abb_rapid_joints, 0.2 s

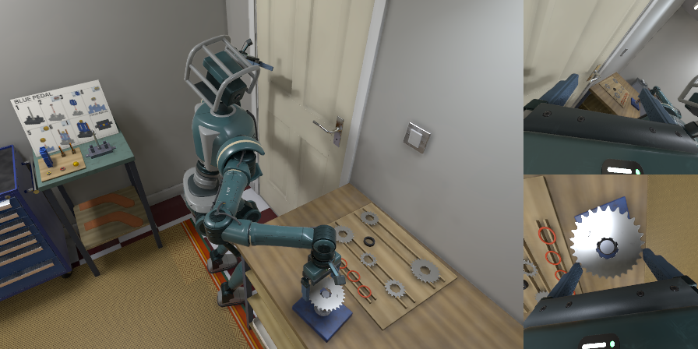R joints 85 119 -80 93 -91 92 43, 181 -673 131, 2 -8 -100, -93 -36 1, 109. L joints 22 50 56 129 -59 88 23, 286 310 409, 60 -80 -7, -71 -57 42, 110. Torso joints 321. Base. Camera -132 -1156 1063, 20 73 -66, 96 -27 -1
T_ROB_R: MoveAbsJ [84.8,119.3,-80.3,93.4,-90.9,92.0,43.0], vmax, fine, tool0;
T_ROB_R: g_MoveTo 108.9;
T_ROB_L: MoveAbsJ [21.6,49.7,55.5,128.8,-58.5,88.4,23.3], vmax, fine, tool0;
T_ROB_L: g_MoveTo 110.0;
Set_torso [320.5];
Set_base [0.0,0.0,0.0];

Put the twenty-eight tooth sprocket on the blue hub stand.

T_ROB_R: MoveAbsJ [84.5,119.0,-80.8,93.6,-91.2,91.5,44.0], vmax, fine, tool0;
T_ROB_R: g_MoveTo 99.0;
Set_base [-0.1,0.0,0.0];
